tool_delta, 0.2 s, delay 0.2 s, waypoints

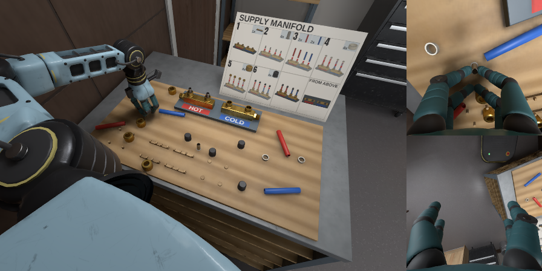R 504 201 -11, 0 100 0, -72 0 69, 112, tips 19 -66 131, 19 66 131, -19 66 131, -19 -66 131. L -206 522 512, 0 100 0, 75 0 -66, 7, tips 19 12 131, 19 -11 131, -19 -8 129, -19 7 129. Base. Head 44 53. Camera 561, 0 80 60, 100 0 0

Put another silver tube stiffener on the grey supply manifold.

R499500500500500500500t500500500i500500500m500500500r500500500 L507508466500500500493t500495498i500505498m500502499r500498499 B500500500 E498500
